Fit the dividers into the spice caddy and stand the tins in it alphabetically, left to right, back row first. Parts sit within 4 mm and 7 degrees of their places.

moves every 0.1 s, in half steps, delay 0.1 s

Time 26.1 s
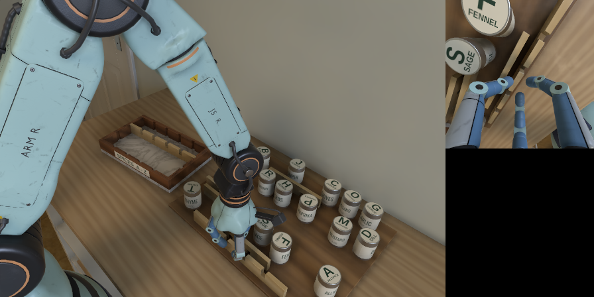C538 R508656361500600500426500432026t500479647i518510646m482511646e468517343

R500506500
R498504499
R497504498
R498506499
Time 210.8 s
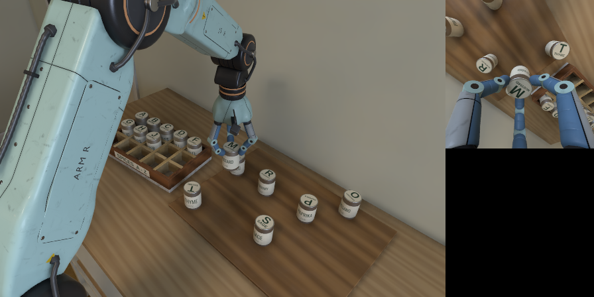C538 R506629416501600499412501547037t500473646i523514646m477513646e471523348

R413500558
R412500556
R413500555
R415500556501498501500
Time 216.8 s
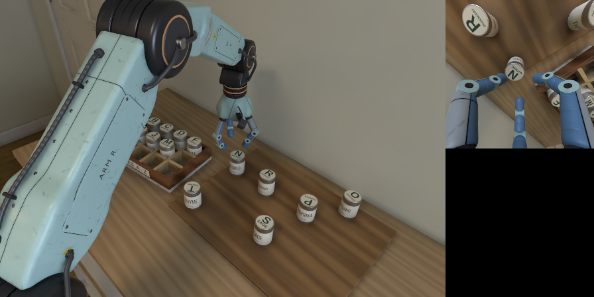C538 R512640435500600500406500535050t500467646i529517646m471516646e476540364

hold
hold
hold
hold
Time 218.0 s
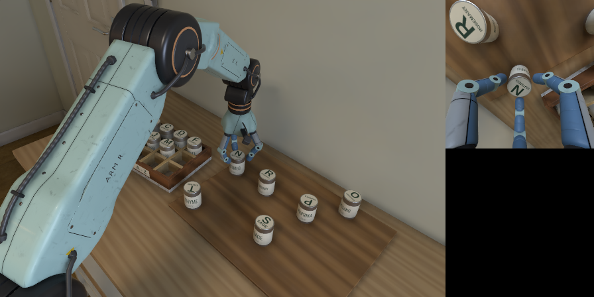C538 R514651433500600500406500535050t500467646i529517646m471516646e478544366

hold
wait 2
Rt500503500i497498500m504498500
hold
Rt500503500i497498500
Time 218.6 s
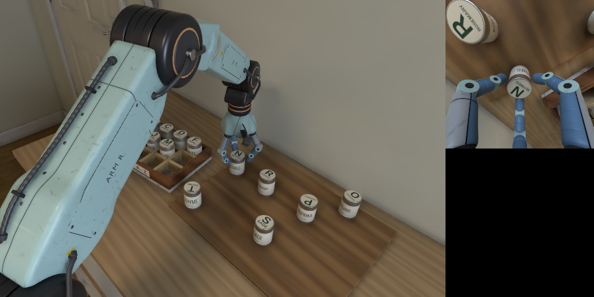C538 R514651433500600500406500535048t500468646i528516646m473516646e479545366

Rt500503500i497498500m504498500
Rt500503501i497498501
Rt500503500i497498500m504498500
Rt500499500i499500500m501499500
Rt500506497i491495496m509494496
Rt500513495i483491492m517490492
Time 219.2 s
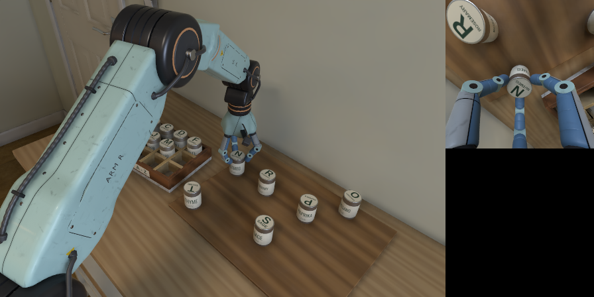C538 R514651433500600500406500535041t500471647i525514647m476514647e479545366

Rt500517493i479488489m522488488
Rm521489490
Rt500516494i481489491
Rm520488490
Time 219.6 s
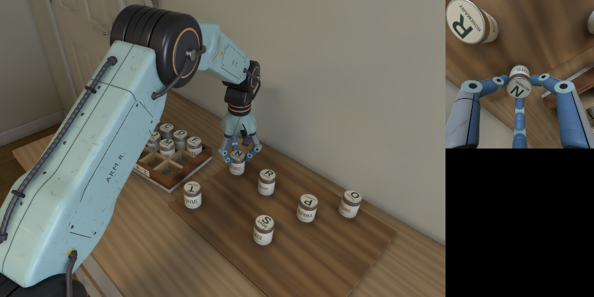C538 R514651433500600500406500535037t500472645i524513645m478513646e479545366

hold
R500494500
R500486500
R500472500
R500456500
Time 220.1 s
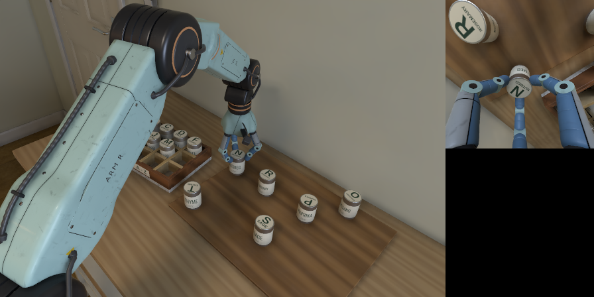C538 R514650433500600500406500535037t500472646i524513645m478513646e478544366

R497440500
R492426500
R467428501500502500500
R434446504500508500500
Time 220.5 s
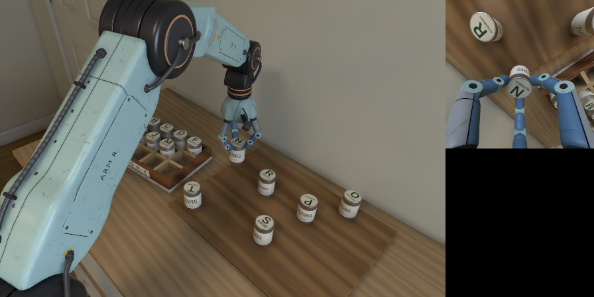C538 R513637433500600500406500535037t500472646i524513645m478513646e476539362

R408468507500510500500
R397484507499510501500
R398496505499510501500
R405502507500510500500
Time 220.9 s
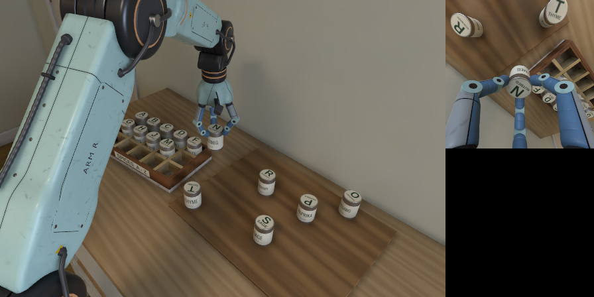C538 R495629434501600500409501541037t500472646i524513645m478513646e467531360

R421506505501510501500
R439508504500508503500
R458510503
R475514503500502500500
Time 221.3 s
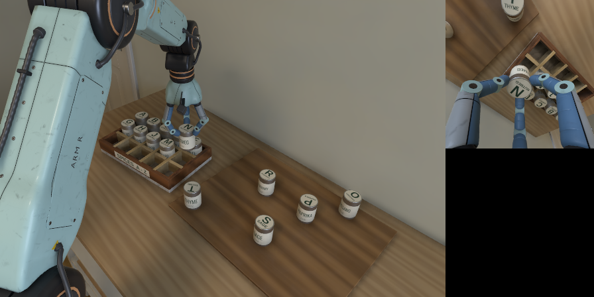C538 R477630436500600500412500548037t500472646i524513645m478513646e459528360

R487512501
hold
R500500500
hold
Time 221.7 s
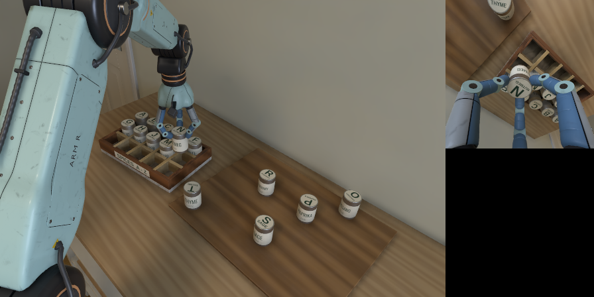C538 R474632436501600500413500548037t500472646i524513645m478513646e457529360

hold
R501510501500502500500
R501520501
R501528501500502500500
R499530501
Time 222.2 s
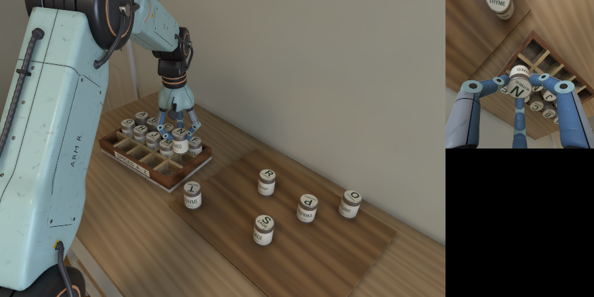C538 R474635436501600500413500549037t500472646i524513645m478513646e458530361

R500528500
R500520500i481488491m519488491
R500516500
R500516500
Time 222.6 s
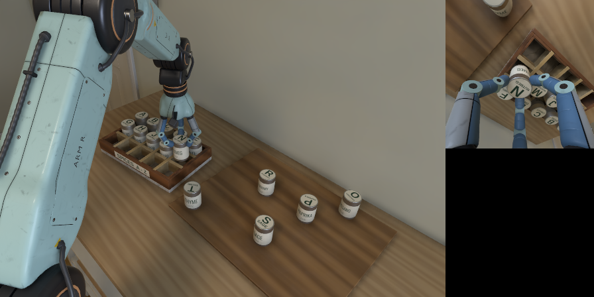C538 R474640436501600500413500550037t500472646i524513645m478513646e458532363

R500522500
R500526500
R500526500
R500524500
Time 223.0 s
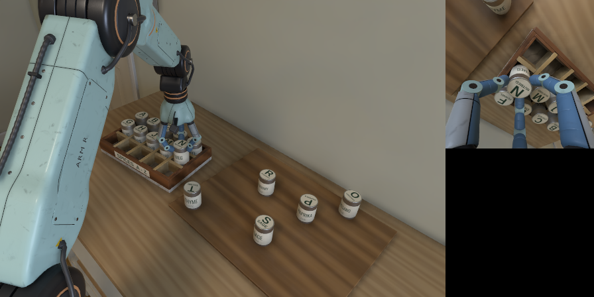C538 R474645436501600500413500550037t500472646i524513645m478513646e459534365

R500518500
R500512500
R500506500
hold
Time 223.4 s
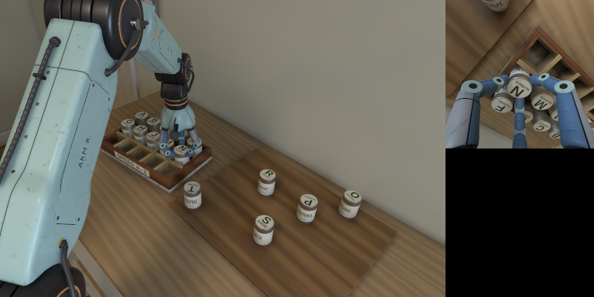C538 R474649436501600500413500550037t500472646i524513645m478513646e459536367

R500500500
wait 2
R500500500t500508497i490494496m510493496
Rt500501500i499500500m501500500
Rt500498500i502501500m498501500
Rt500496500i503502500m497502500
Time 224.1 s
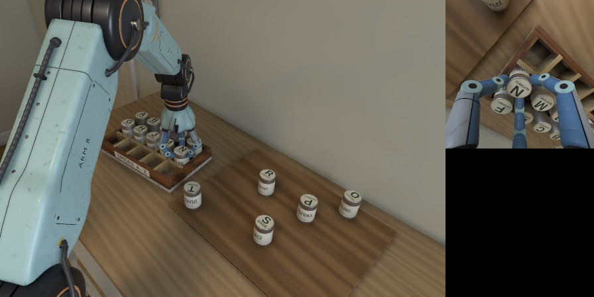C538 R474650436501600500413500550040t500471646i524514646m477513646e459536367

hold
Rt500498500
Ri501501500m497502500
Ri502501500
Rt500499500
Rt500499501i501501501
R500494500i501501501m499500501
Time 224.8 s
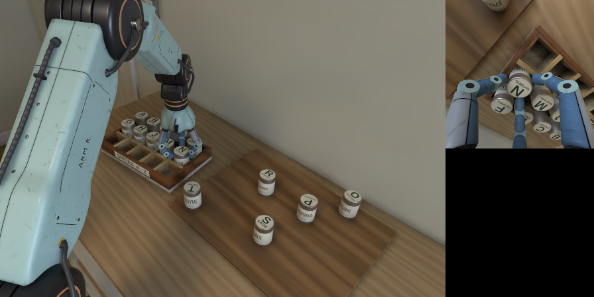C538 R474650436501600500413500550048t500468646i528516646m472516646e459536367

R500486500m499500500
R501474499
R506460497500502500500
R524458490500504500500
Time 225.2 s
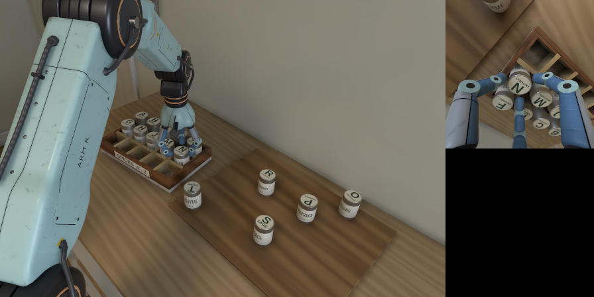C538 R474646436501600500413500550050t500467647i529517647m471516647e459534365

R550464479500506500500
R572478471500508500500
R589488465500510500500
R598496462499512501500
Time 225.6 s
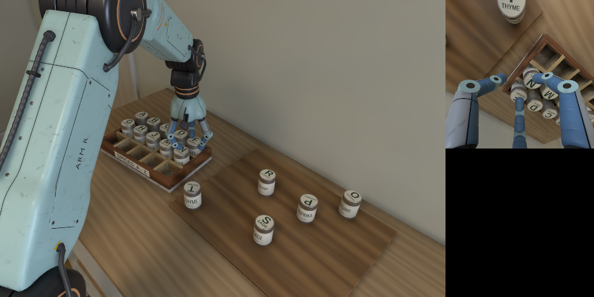C538 R484639432501600501416500554050t500467647i529517647m471516646e462530360

R599500461497512500500
R598500459499510499500
R596500461501510499500
R599500461500510500500
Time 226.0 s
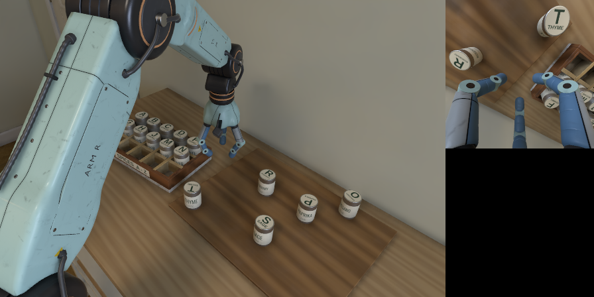C538 R505638424500600500420500560050t500467647i529517647m471516646e472530356

R598500462499510499500
R599500461499512499500
R596500461500512500500
R596500461500510500500
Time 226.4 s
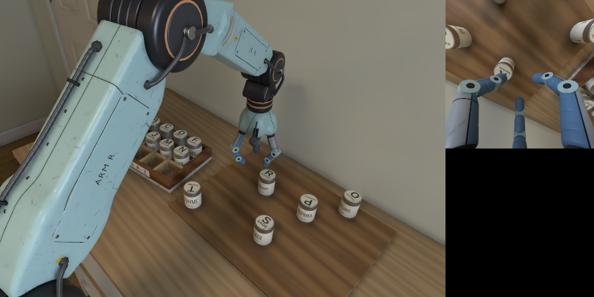C538 R529638414500600500426500568050t500467647i529517647m471516646e484534352

R598500462500510497500
R595500462500510497500
R595500462500510500500
R596500461500512500500
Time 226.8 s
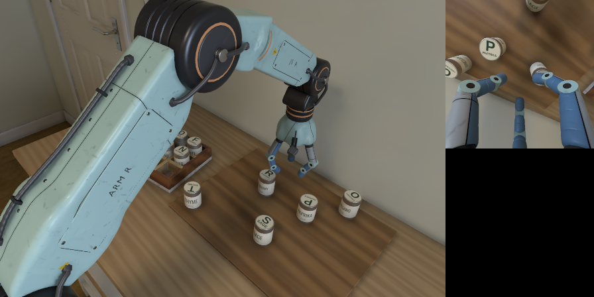C538 R548638406500600500431500572050t500467647i529517647m471516646e492538350

R596502461499510499500
R592502462499510499500
R585504466500510500500
R574506472501508499500
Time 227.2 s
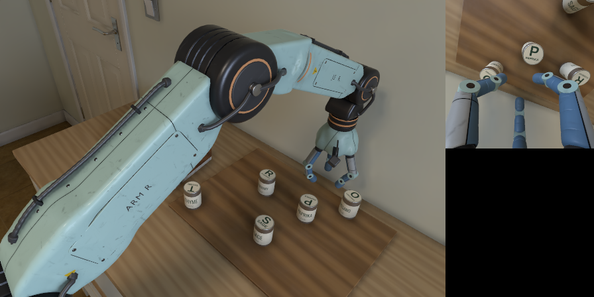C538 R571638397499600500438500578050t500467647i529517647m471516646e506550347

R557508478500506497500
R538510485499504499500
R524512490500504500500
R514510494
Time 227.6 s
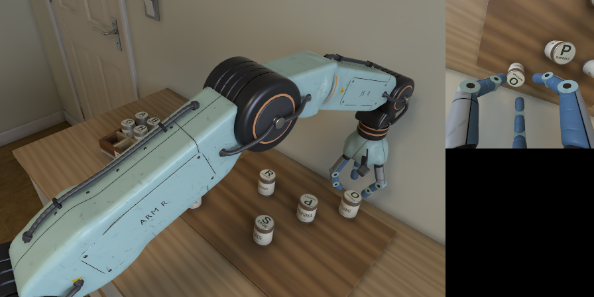C538 R581640392500600500441500581050t500467647i529517647m471516646e511557346

hold
hold
hold
hold
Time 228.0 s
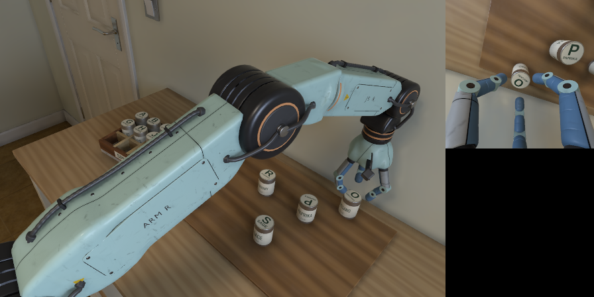C538 R583641391500600500442500581050t500467647i529517647m471516646e512559345

R503504508
R503508514
R500518511
R499524504
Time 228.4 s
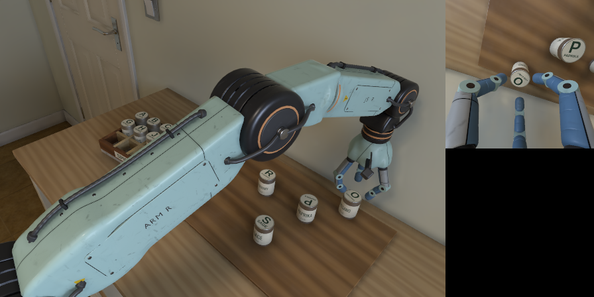C538 R584642393500600500442500581050t500467647i529517647m471516646e513561346

R500526500
R501528499
R501528499
R500520500
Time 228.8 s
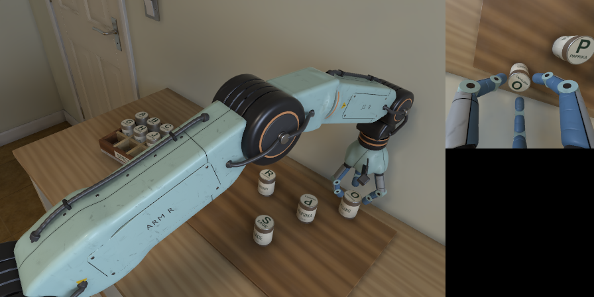C538 R584648393500600500442500581050t500467647i529517647m471516646e513563347

R500512500
R500508500
hold
hold
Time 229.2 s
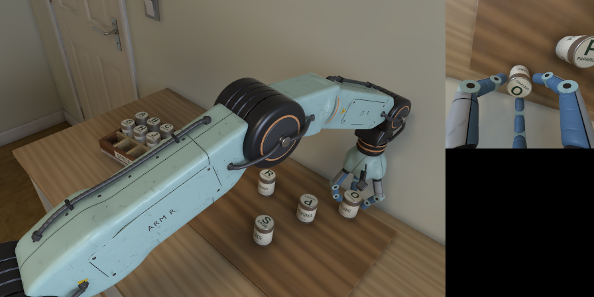C538 R584651393500600500442500581050t500467647i529517647m471516646e514565347

hold
Rt500506500i495497500m504498500
hold
Rt500506500
Rt500506500i495497500m504498500
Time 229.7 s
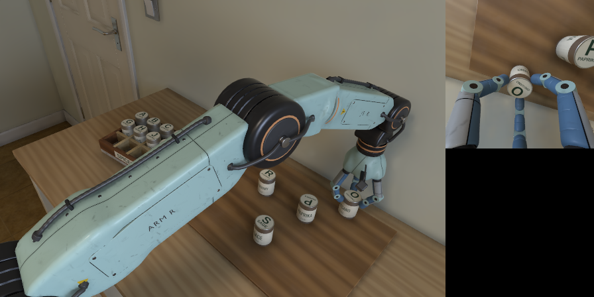C538 R584651393500600500442500581042t500472647i525515647m474515646e514565347

Rt500501500i499500500m504498500
Rt500504498i495497498m504498499
Rt500510496i487492494m512493495
Rt500517493i480488490m519489491
Rt500513495i484490493m515491493
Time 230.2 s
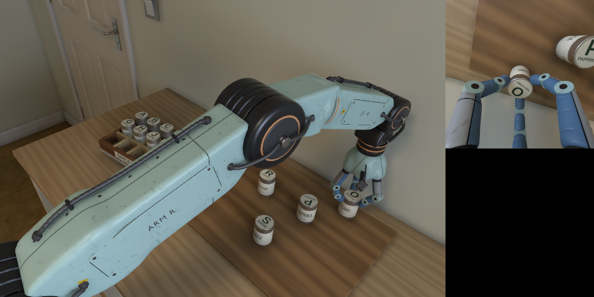C538 R584651393500600500442500581039t500474647i524514646m476514646e514565347

hold
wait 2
R500494500
R500484500
R500470500
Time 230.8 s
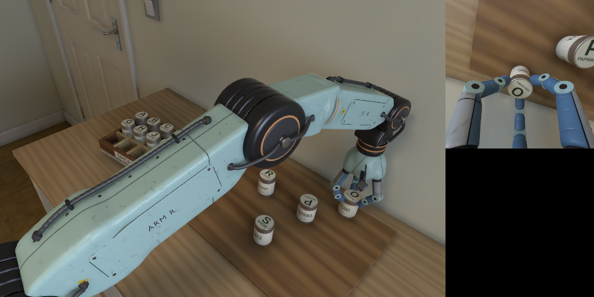C538 R584651393500600500442500581038t500474646i524514646m476514646e514564347

R500456500
R496438501
R492424503t500513495i484490493m516491493
R469428511500496500500t500515494i482489491m518489491
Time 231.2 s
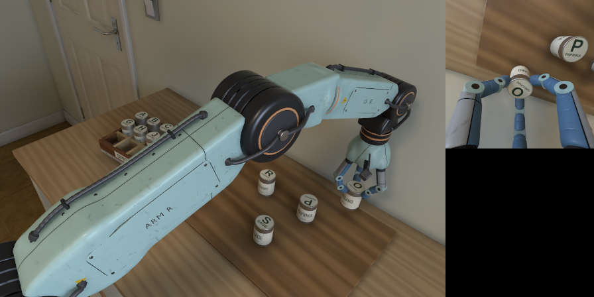C538 R583641394500600500442500581038t500474646i524514646m476514646e512560346

R435446525500494500500t500516493i480487490m520488490
R408466538500492500500t500517492i479487489m521488489
R397484543500492500500
R395494542500492500500t500517493
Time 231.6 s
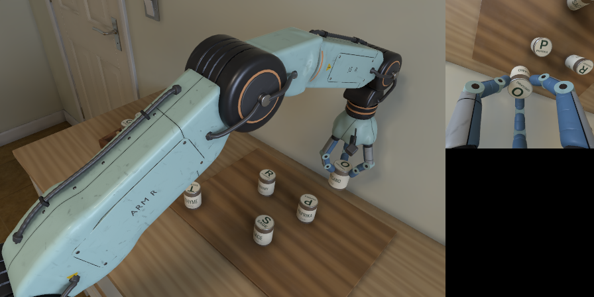C538 R571629399500600500439500579037t500474646i524514646m476514646e503547347

R399498541499492501500
R398500542499490501500
R398500542500492500500t500514495i482489492m517489492
R397500541501492501500t500516493i479488490m519488490
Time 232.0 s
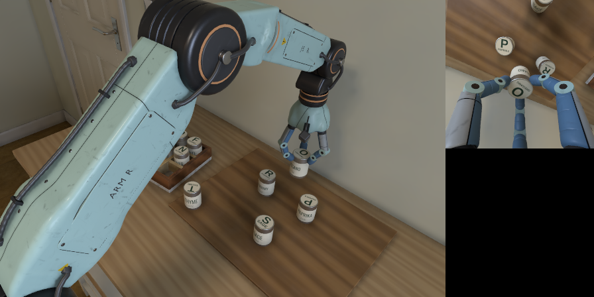C538 R548629408501600500434501575037t500474646i524514646m476514646e491536349

R397500541500492503500t500517493i478487489m520487490
R395500542499492501500
R399500541500492500500t500515494i481488491m518489491
R398500542501492501500t500514495i483490493m516490493
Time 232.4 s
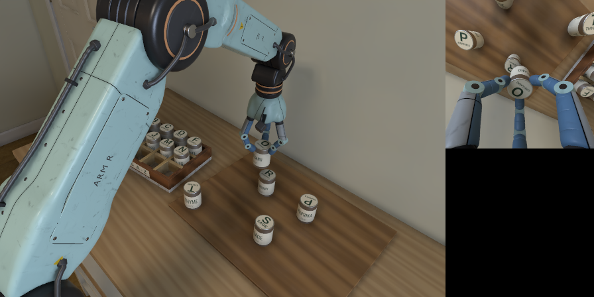C538 R526629417501600500429501571037t500474646i523514646m476514646e479531352

R398500542500492503500t500513495i484490493m515491493
R395498542501492501500t500512496i485491494m514492494
R397500541500492500500
R395500542500490500500t500513495i484490493m516491493
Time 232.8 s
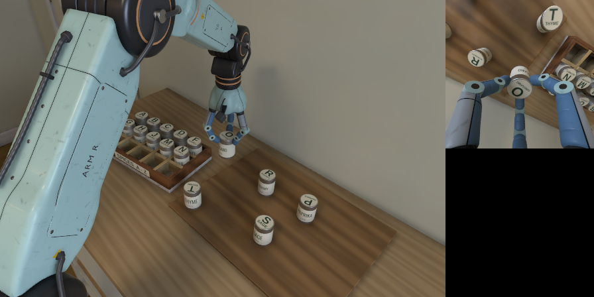C538 R503629427501600500425500566038t500474646i524514646m476514646e470528355

R398500542500490503500t500512495i485491493m514491494
R399500541500492503500t500513495i484490493m515491493
R398500542501492501500t500512495i485491493m514491494
R397498541500492500500
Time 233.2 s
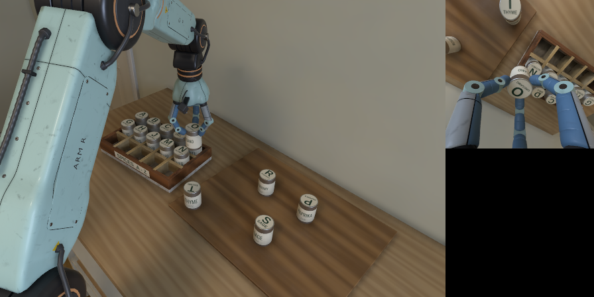C538 R481629436500600500421501561038t500474646i524514646m476514646e460529360

R397498541500492500500t500513495i484490493m515491493
R395500542501492501500i485491494m514492494
R398500542501492501500i484490493m516491493
R399500541501492501500t500515494i482489492m518490492
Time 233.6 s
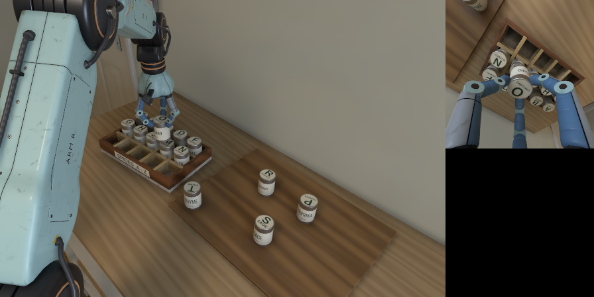C538 R458629445501600500417501556038t500474646i524514646m476514646e450532365

R397500541501492501500t500517493i480488490m520488490
R402502538499492501500i479487490
R409504536499492501500
R423508531501494501500t500517493
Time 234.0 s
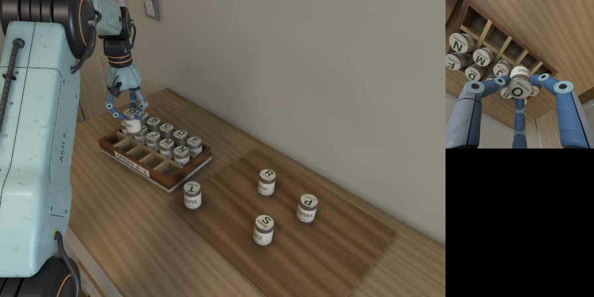C538 R436629454501600500414501551038t500474646i524514646m476514646e440539372

R442508524501496501500
R457510517501496501500
R472512511
R486510506
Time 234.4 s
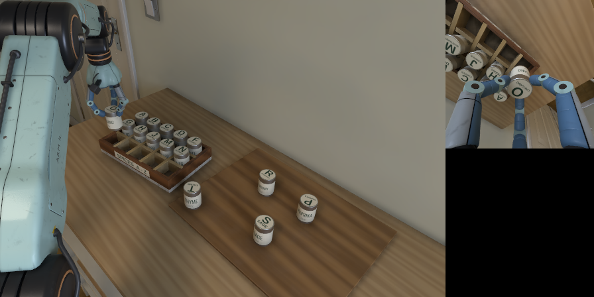C538 R422631460500600500412500547037t500474646i523513646m476514646e434546376

hold
hold
hold
R501514499
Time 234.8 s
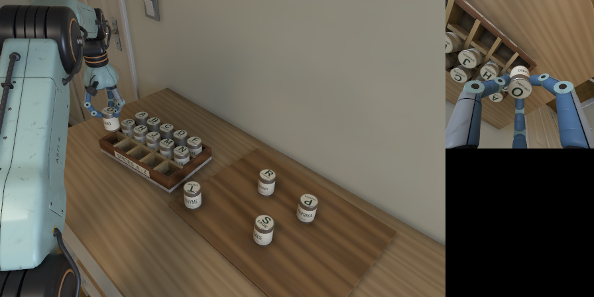C538 R420632460500600500412500547037t500474646i523513646m476514646e433547377

R501528496500498500500
R501534496
R501532499
R500526500
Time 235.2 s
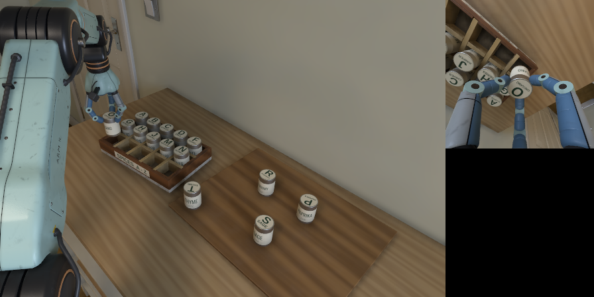C538 R420637460500600500411500547037t500474646i523513646m476514646e433548377

R499520501
R500516500
R500516500
R500520500
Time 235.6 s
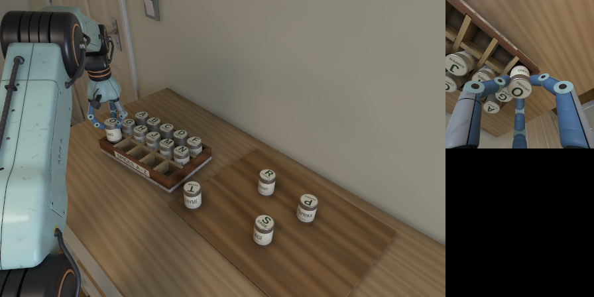C538 R420642460500600500411500547037t500474646i523513646m476514646e433550379

R500524500
R500526500
R500524500
R500518500
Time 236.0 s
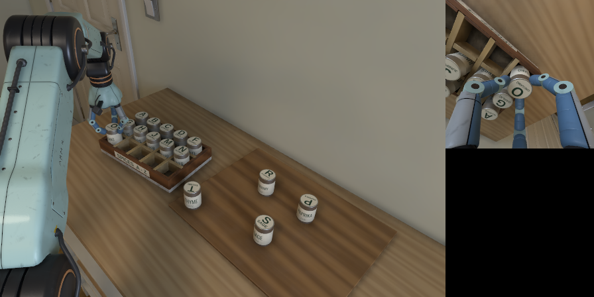C538 R420647460500600500411500547037t500474646i523513646m476514646e433552380

R500512500
R500508500
hold
hold
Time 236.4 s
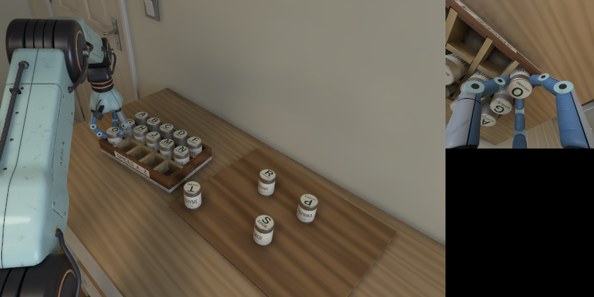C538 R420650460500600500411500547037t500474646i523513646m476514646e432553380

R500502500t500509497i489493496m511493496
Rt500499500i499500500m501500500
Rt500498500i502501500m498501500
Rt500496500i503502500m497502500
Rt500496500i504502500m496502500
hold
Rt500497500m499501500
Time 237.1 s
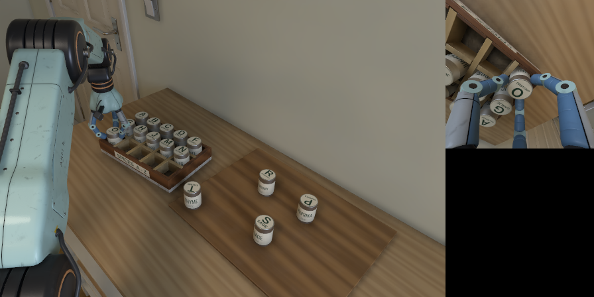C538 R420650460500600500411500547045t500470647i526515647m473515646e432553380

R500500500
hold
Rt500499500m499500500
R500494500
R500484500
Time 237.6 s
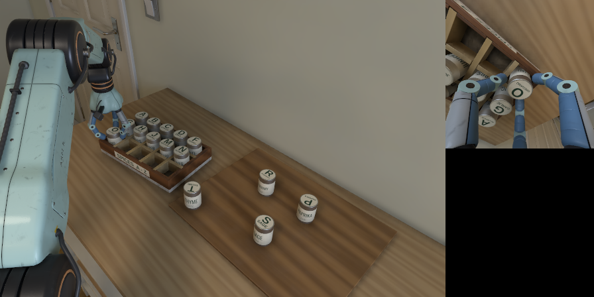C538 R420650460500600500411500547050t500467647i528516647m471516646e432553380

R504472499500504500500
R509460494500512500500
R528458486500522500500
R555464473500536500500
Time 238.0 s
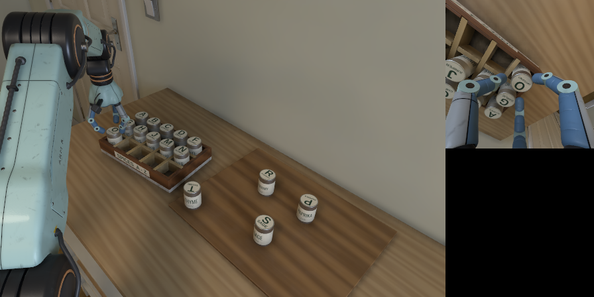C538 R422643459500600500415500552050t500467647i528516647m471516646e433550379

R578478462500550500500
R592488454500558500500
R599496450499560501500
R599500450499560501500
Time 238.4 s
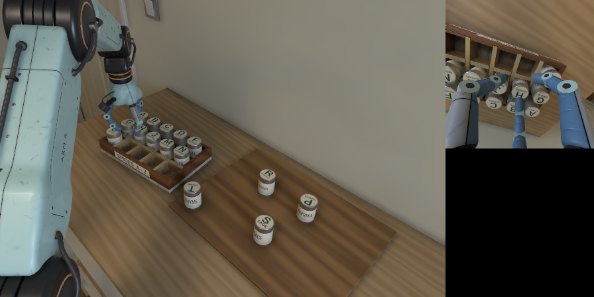C538 R442639449500600501445499584050t500467647i528516647m471516646e444537370

R599500450499562499500
R599500450499560499500
R601500451500560500500
R601500451500562500500
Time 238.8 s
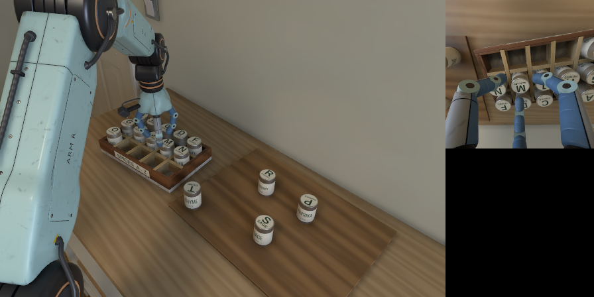C538 R464639437500600500489499599050t500467647i528516647m471516646e454531363

R599500450499560499500
R599500450497560500500
R601500451500560500500
R598500451500560500500
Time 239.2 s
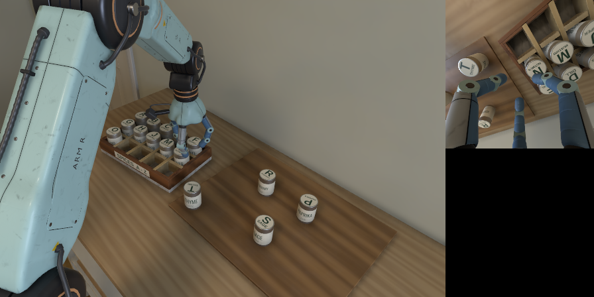C538 R483639428500600500530500595050t500467647i528516647m471516646e461528359

R599500450499562499500
R601500451499560499500
R599500450500560500500
R599500450500560500500
